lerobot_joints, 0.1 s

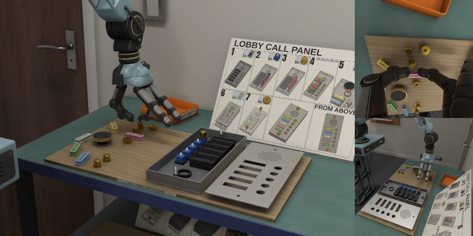R joints -8 39 -13 105 4 36 85, 712 -51 49, 0 -10 -99, -2 -99 10, 15, tips 0 -21 158, 30 123 159, 0 18 160, -30 125 157. Torso joints 529. Camera -432 -747 557, 84 41 -35, 44 -90 1
{"j1.pos": -8.0, "j2.pos": 39.4, "j3.pos": -13.2, "j4.pos": 105.2, "j5.pos": 4.3, "j6.pos": 36.0, "j7.pos": 85.4, "grip.pos": 10, "thumb_x.pos": 0.0, "thumb_y.pos": -20.5, "thumb_z.pos": 157.9, "index_x.pos": 30.3, "index_y.pos": 122.5, "index_z.pos": 159.0, "middle_x.pos": 0.0, "middle_y.pos": 18.2, "middle_z.pos": 160.1, "ring_x.pos": -30.3, "ring_y.pos": 125.0, "ring_z.pos": 156.8, "t1.pos": 529.2}

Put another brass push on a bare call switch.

{"j1.pos": -8.1, "j2.pos": 39.6, "j3.pos": -13.1, "j4.pos": 105.4, "j5.pos": 4.3, "j6.pos": 35.6, "j7.pos": 85.4, "grip.pos": 10, "thumb_x.pos": 0.0, "thumb_y.pos": -19.8, "thumb_z.pos": 158.0, "index_x.pos": 30.3, "index_y.pos": 125.6, "index_z.pos": 155.9, "middle_x.pos": 0.0, "middle_y.pos": 17.6, "middle_z.pos": 160.1, "ring_x.pos": -30.3, "ring_y.pos": 124.8, "ring_z.pos": 156.3, "t1.pos": 529.2}
